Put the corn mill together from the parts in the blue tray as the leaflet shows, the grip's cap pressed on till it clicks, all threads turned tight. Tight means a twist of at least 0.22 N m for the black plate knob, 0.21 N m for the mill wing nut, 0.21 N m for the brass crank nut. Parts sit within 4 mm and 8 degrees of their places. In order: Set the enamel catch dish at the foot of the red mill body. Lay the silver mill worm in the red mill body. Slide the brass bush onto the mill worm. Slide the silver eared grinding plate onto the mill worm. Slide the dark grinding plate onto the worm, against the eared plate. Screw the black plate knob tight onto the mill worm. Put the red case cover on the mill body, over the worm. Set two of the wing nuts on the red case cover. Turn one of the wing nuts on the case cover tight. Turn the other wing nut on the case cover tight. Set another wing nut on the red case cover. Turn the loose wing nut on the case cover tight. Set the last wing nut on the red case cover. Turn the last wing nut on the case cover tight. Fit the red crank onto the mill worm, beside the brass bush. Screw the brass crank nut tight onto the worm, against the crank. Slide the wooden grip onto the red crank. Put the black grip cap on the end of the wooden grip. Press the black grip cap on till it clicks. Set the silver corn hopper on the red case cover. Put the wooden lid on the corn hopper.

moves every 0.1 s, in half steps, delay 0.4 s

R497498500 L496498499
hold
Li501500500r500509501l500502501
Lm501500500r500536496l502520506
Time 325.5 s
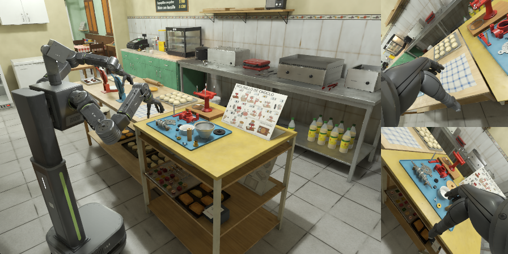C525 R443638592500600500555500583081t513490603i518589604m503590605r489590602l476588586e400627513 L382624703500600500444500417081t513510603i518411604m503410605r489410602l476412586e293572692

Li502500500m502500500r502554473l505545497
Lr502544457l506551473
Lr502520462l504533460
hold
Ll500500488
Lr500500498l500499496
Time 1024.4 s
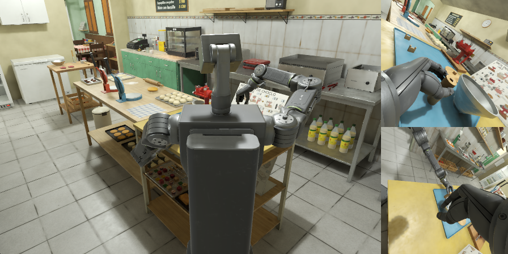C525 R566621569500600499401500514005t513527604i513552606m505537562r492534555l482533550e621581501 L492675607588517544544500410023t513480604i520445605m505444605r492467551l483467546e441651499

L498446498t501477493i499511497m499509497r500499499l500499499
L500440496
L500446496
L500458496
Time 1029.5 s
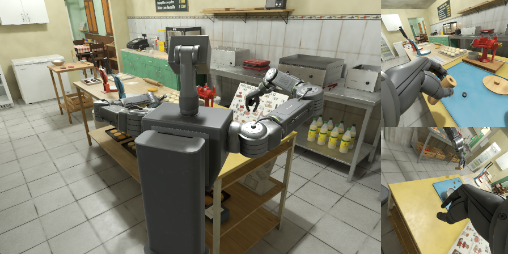C525 R575621550500600500410500544005t513527604i513552606m505537562r492534555l482533550e608582471 L458641622549579537533522408023t513480604i520445605m505444605r491464547l482465543e396605523

B495558419
B495559417
B495560416
B495560416
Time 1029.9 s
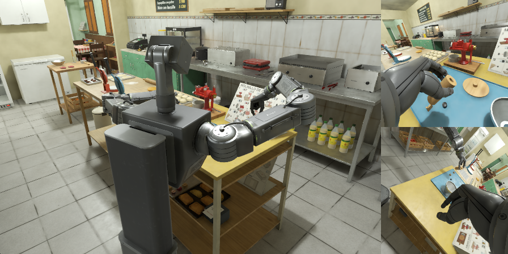C525 R578621535500600500423500564005t513527604i513552606m505537562r492534555l482533550e592582452 L481641632556579524511522403023t513480604i520445605m505444605r491464547l482465543e397605550

B495559417
B495558419
B496557421
B496555423
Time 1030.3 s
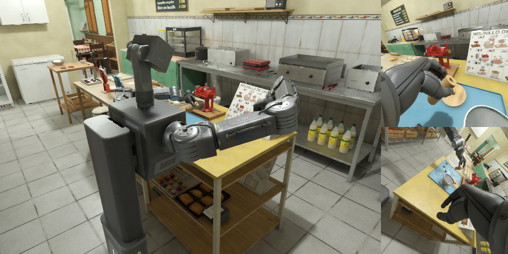C525 R577621519500600500442500581005t513527604i513552606m505537562r492534555l482533550e569582435 L507641637560579509486522403023t513479604i520445605m505444605r491464547l482465543e406605578

B495553425
B495550429
B495547433
B496544438
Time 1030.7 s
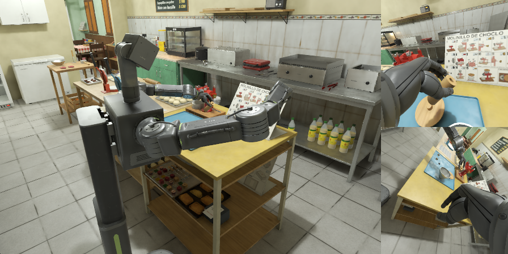C525 R572621504500600500463500593005t513527604i513552606m505537562r492534555l482533550e544582424 L533641636561579494463522410023t513480604i520445605m505444605r491464547l482465543e421605604

B496541443
B496537448
B496533454
B496528460
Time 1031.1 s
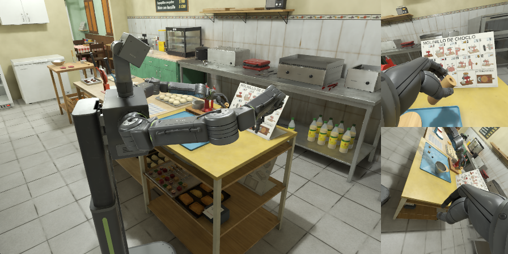C525 R564621491500600500486500599005t513527604i513552606m505537562r492534555l482533550e514582420 L557641628558579480443522421023t513480604i520445605m505444605r491464547l482465543e443605625

B497523467
B498519473
B498514480
B498509487
